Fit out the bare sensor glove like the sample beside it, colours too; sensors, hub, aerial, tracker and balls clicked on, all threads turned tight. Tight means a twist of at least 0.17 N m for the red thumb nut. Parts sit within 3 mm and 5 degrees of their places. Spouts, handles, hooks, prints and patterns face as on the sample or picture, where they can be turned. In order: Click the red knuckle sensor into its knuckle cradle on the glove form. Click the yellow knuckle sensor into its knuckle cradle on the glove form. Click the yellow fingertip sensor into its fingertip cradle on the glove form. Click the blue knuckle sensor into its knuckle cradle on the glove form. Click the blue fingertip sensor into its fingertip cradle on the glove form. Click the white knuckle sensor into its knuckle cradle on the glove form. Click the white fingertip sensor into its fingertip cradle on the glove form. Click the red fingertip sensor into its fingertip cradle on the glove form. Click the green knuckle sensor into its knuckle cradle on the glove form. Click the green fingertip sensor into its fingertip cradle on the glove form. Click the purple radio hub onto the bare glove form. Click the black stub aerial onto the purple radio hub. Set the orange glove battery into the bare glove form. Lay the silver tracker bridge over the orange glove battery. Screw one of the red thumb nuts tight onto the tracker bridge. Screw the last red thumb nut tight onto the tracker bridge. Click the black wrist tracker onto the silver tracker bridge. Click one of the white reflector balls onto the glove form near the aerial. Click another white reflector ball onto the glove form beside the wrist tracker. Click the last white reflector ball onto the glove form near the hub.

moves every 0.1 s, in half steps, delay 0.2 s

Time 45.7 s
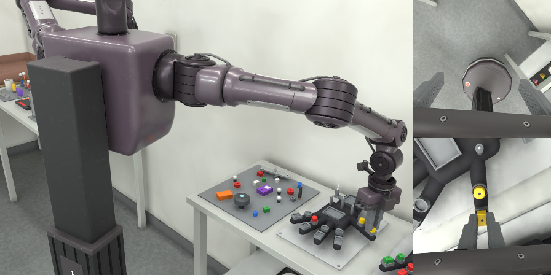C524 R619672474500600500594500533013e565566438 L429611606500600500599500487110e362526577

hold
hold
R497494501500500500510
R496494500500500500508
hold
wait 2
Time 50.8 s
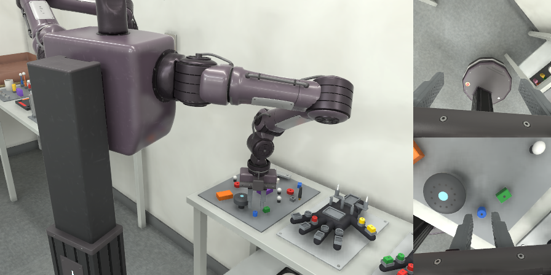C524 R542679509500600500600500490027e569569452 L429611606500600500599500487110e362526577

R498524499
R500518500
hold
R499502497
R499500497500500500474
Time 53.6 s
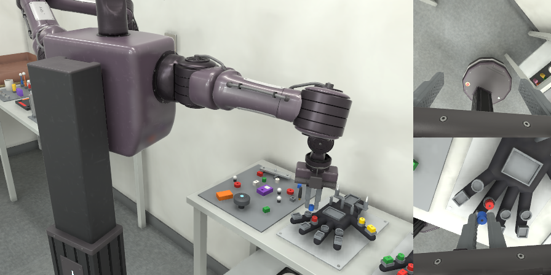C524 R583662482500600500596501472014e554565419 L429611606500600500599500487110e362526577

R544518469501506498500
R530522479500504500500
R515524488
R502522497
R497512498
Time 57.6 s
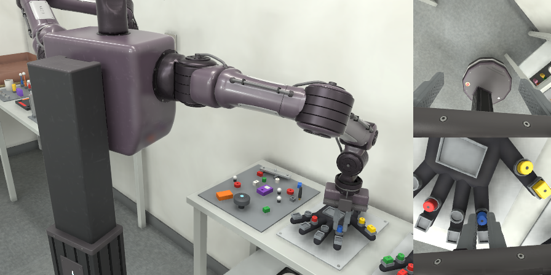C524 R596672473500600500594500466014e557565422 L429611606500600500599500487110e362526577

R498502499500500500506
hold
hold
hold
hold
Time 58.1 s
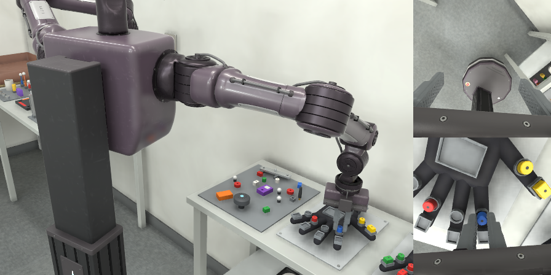C524 R596672473500600500594500466015e557565422 L429611606500600500599500487110e362526577

R497496501
R497488501
R497480501
R499484502
hold
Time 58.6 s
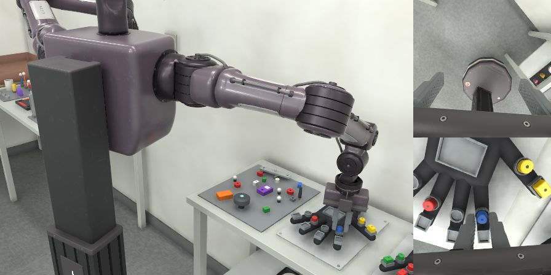C524 R596671472499600500594500466020e556565422 L429611606500600500599500487110e362526577

hold
R498498499
R498498499500500500480
hold
hold
hold
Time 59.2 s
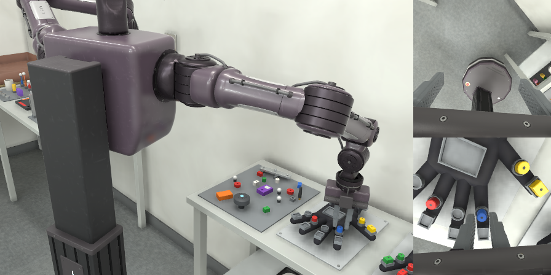C524 R597670473499600500594501466020e556565422 L429611606500600500599500487110e362526577

hold
hold
R497502501
R497508501
R497516498
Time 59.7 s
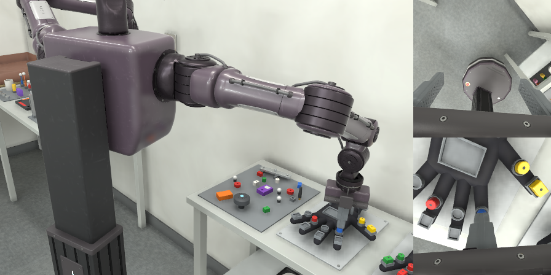C524 R597670473499600500594501466000e556565422 L429611606500600500599500487110e362526577

R497528498
R497536498
R498538496
R499528497499500502500
R498512496
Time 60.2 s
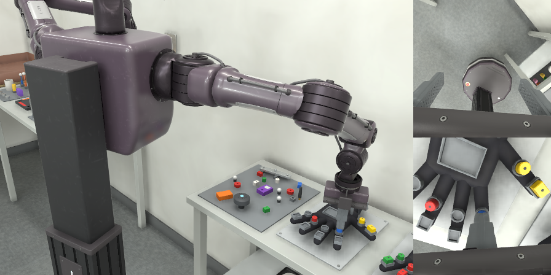C524 R596671473501600500594499466000e557564423 L428611606501600500599499487110e363526577

R498504496
R497502498
hold
hold
hold
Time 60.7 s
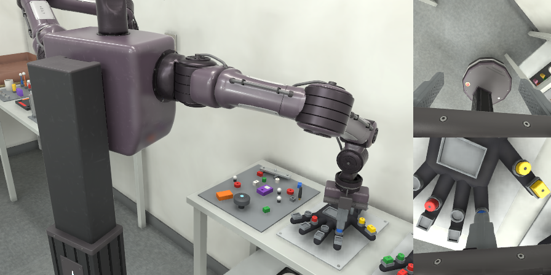C524 R596671473500600499594500466000e557565422 L430611606500600500599500487110e363526577

R497482501
R497464508
R494460527
R491464551
R489472572
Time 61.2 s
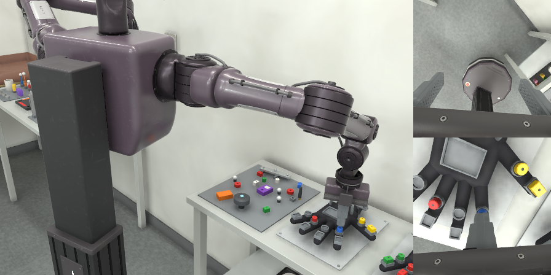C524 R596666474500600500594500466000e556564422 L430611606500600500599500487110e362526577

R489482583500502500525
R486488591
R485490597
R485494600e534494584 Le503500502
R485496600
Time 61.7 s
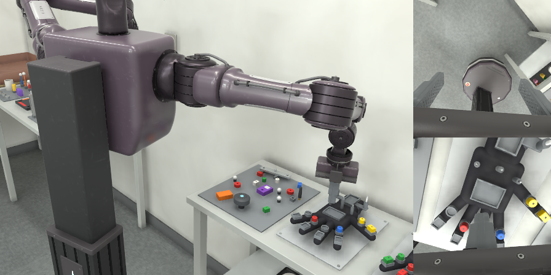C524 R594661496500600500594500465000e564565437 L430611606500600500599500487110e362526577

R489496602501502498500
R484502602
R485504600
R485508600
R488518597502502501500
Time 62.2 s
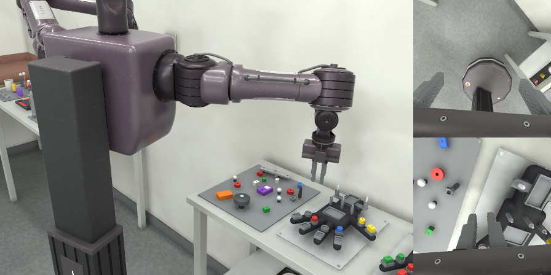C524 R590661525500600500593500464025e570564462 L429611606500600500599500487110e362526577

R486528591e489514602
R489536576
R492542557
R494548532
R499546513
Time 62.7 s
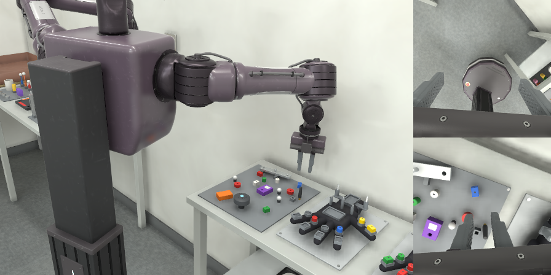C524 R587669550500600500593500463025e567569486 L429611606500600500599500487110e362526577

R500536504
R498524499
R498512499
hold
hold
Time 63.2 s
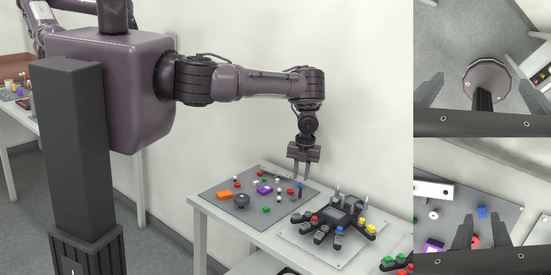C524 R587679553500600500593500464025e565574491 L429611606500600500599500487110e362526577

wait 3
R499498497
hold
hold
R498498496
hold
hold
R498510499500498500500
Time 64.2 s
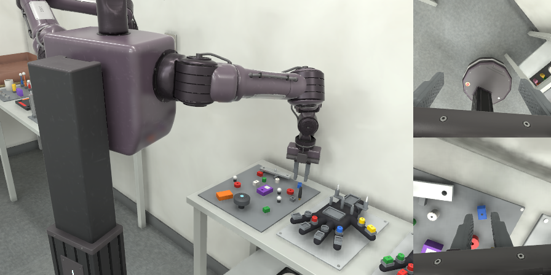C524 R587679553500600500593500464025e565574490 L429611606500600500599500487110e362526577

R498522499500494500500
R497524498500494500500
R498518496
R498510496
hold
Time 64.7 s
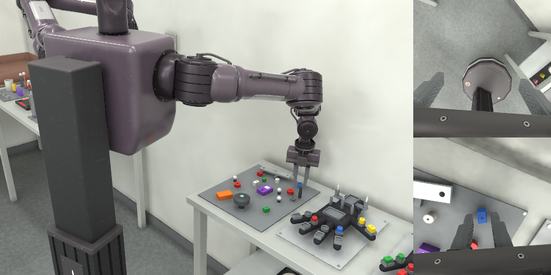C524 R587684553500600500594500466025e564577492 L429611606500600500599500487110e362526577

hold
R498498499500500500475
hold
hold
hold
hold
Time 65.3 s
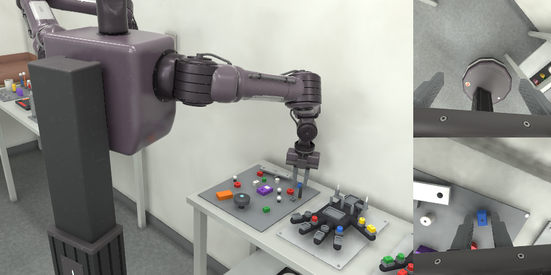C524 R587684553500600500594500467025e564577492 L429611606500600500599500487110e362526577

hold
hold
hold
R499478497
R499456494
R499442487e511468483
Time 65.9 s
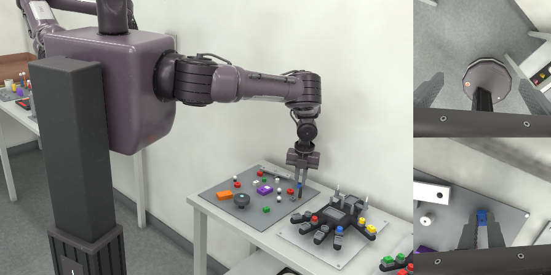C524 R587683553500600500594500467013e564576492 L429611606500600500599500487110e362526577

R499438476e515466474
R500440455e518468454
R502446437
R504456419500502500500
R504468405
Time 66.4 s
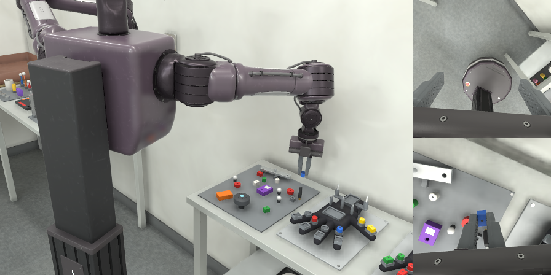C524 R588667544500600500594500466013e569567478 L429611606500600500599500487110e362526577

R505478401
R506484399
R504492398
R504498398500502500500
R504498398
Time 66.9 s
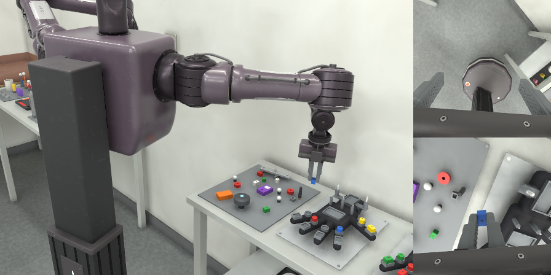C524 R590662517500600500594500466013e569565451 L429611606500600500599500487110e362526577

R504498398
R502500397
R502502397
R506502399498502499500
R505504403e459504442
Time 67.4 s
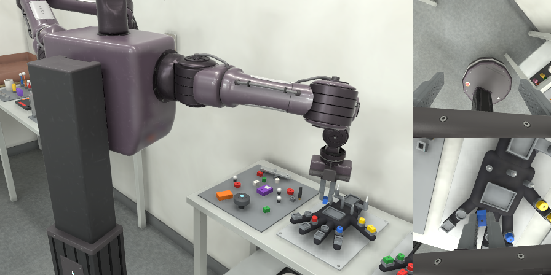C524 R591662488500600501594500465013e560565427 L429611606500600500599500487110e362526577

R502508411e460506451
R501510425
R502516442500502500500
R500522460
R500524478
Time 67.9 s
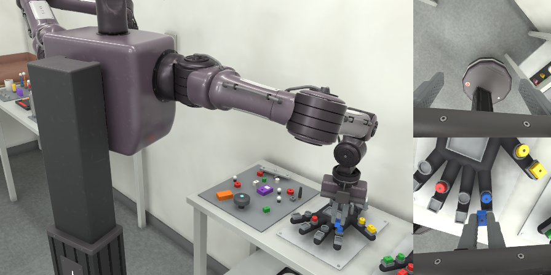C524 R593665466500600500593500464013e550565414 L429611606500600500599500487110e362526577

R499522494
R497512501
hold
hold
R498496499
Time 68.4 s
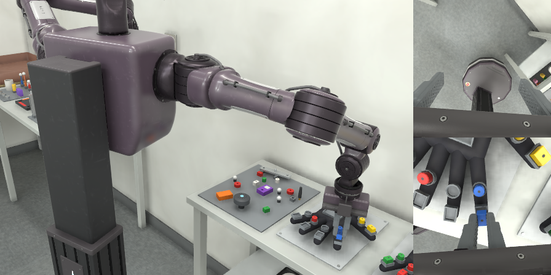C524 R593670463500600500593500463013e550565414 L430611606500600500599500487110e362526577

hold
hold
R499498502
R498498503
hold
hold
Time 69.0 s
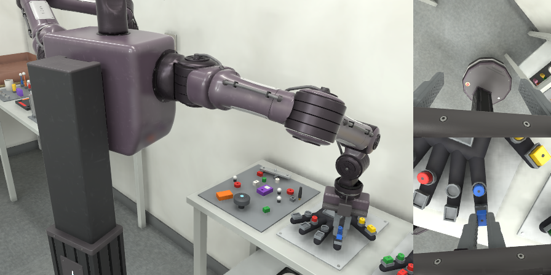C524 R593670464500600500593500463013e550565414 L429611606500600500599500487110e362526577

hold
R497504498
R497512498
R498514499
R498514499
R498520499
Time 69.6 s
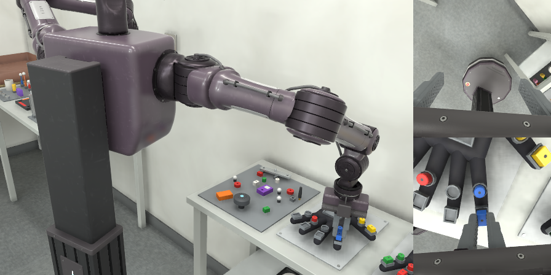C524 R593672464500600500593500463013e551565415 L429611606500600500599500487110e362526577

R497532498
R497536498
R498532499
R498516499
R497498498
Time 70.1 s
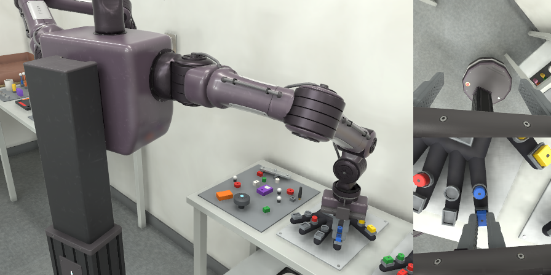C524 R593673464502600500593498463013e552565416 L428611606501600500599499487110e363526577

R497494498
hold
hold
hold
R498494499500498500510
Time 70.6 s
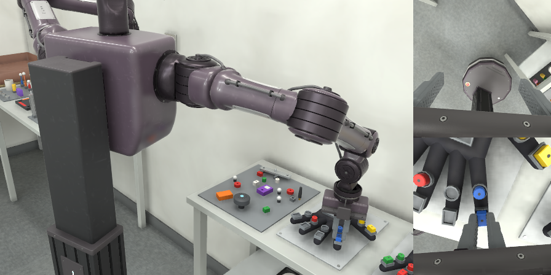C524 R593672464500600500593500463013e551565415 L430611606500600500599500487110e362526577

R498494499500498500508
hold
hold
hold
hold
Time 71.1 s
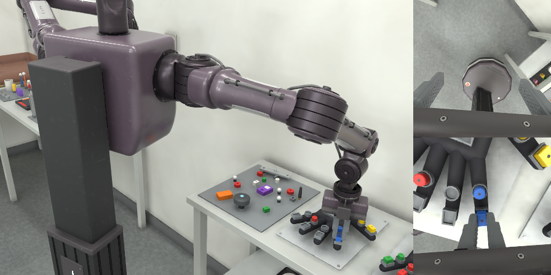C524 R593672464500600500593500464021e551564415 L429611606500600500599500487110e362526577

hold
hold
hold
hold
R496500500
hold
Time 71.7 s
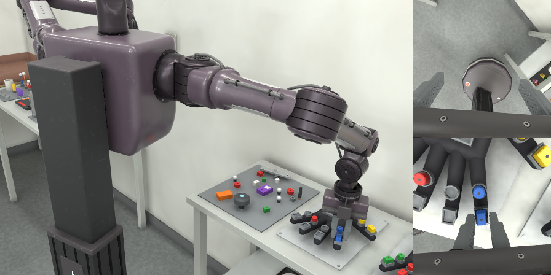C524 R593672463500600500593500464021e551564415 L429611606500600500599500487110e362526577

hold
hold
R498490499
R497482498e496504495
R497486498e497508498
R497492501
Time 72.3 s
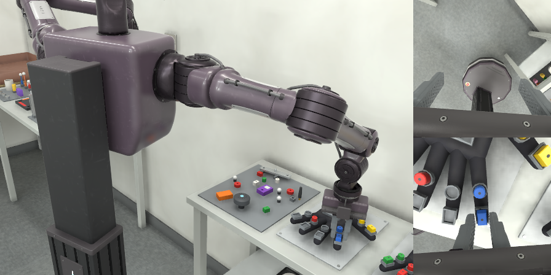C524 R593671464500600500593500464021e550565414 L430611606500600500599500487110e362526577

hold
hold
R498498499500500500480
R498498499
hold
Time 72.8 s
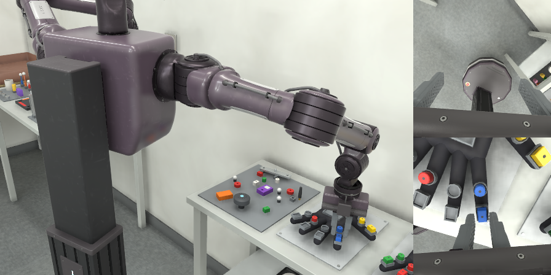C524 R593670464500600500593500464021e550565414 L429611606500600500599500487110e362526577

hold
hold
hold
R497500501
R497506501
R497512498
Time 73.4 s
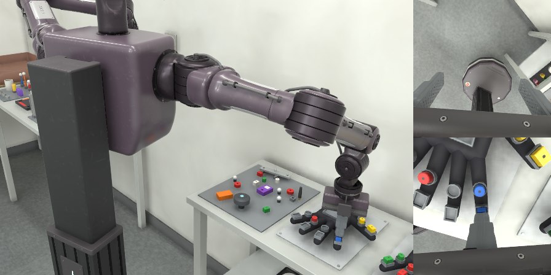C524 R593670464500600500593500464000e550565414 L429611606500600500599500487110e362526577

R497522498
R497532498
R497534498
hold
R498520496
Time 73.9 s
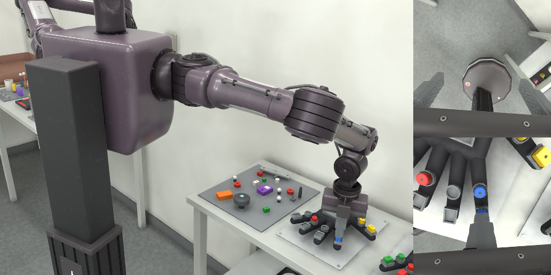C524 R593671464502600500593498464000e551565415 L428611606501600500599499487110e363526577

R498506496
R497502498 L504496498
hold
hold
hold
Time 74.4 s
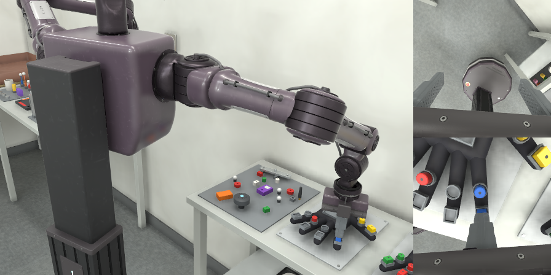C524 R593671464500600500593500464000e551565415 L430611606500600500599500487110e363526577

R495484504
R494466513
R489466536
R481476559
R479484577
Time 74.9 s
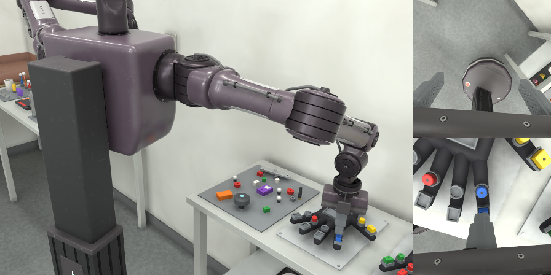C524 R592667466500600500593500464000e551565415 L430611606500600500599500487110e363526577

R477488587500500500527
R474492595
R472496599500498500500
R471498600
R472496603
